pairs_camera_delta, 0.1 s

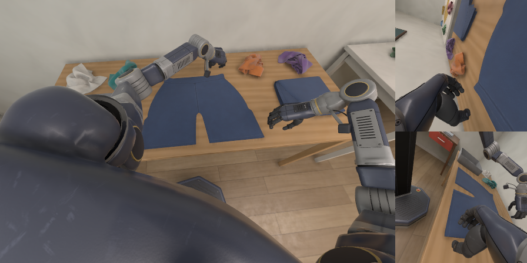R 349 -20 568, 0 46 89, -98 -17 9, 40, tips 15 19 124, 21 74 125, 4 75 126, -12 75 122, -27 77 109. L 100 -373 749, -9 -12 99, -99 15 -7, 39, tips 15 -20 124, 21 -75 125, 4 -74 125, -12 -75 122, -28 -77 109. Base. Head 29 63. Camera 1420, 0 -45 -89

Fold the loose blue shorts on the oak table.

R: position x=-13 y=-3 z=+18 rotation rx=+0.4 ry=-3.4 rz=-6.7 grip=+1 thumb thumb_x=+0 thumb_y=+0 thumb_z=+0 index index_x=+0 index_y=+0 index_z=+0 middle middle_x=+0 middle_y=+1 middle_z=-1 ring ring_x=+0 ring_y=+0 ring_z=+0 little little_x=+0 little_y=-1 little_z=+0 | L: position x=+21 y=-7 z=+19 rotation rx=+1.9 ry=+0.7 rz=+1.4 grip=+1 thumb thumb_x=+1 thumb_y=+0 thumb_z=+0 index index_x=+0 index_y=+0 index_z=+0 middle middle_x=+0 middle_y=+0 middle_z=+0 ring ring_x=+0 ring_y=+0 ring_z=+0 little little_x=+0 little_y=+0 little_z=+0 | base forward=+0 left=+0 turn_left=+0.0
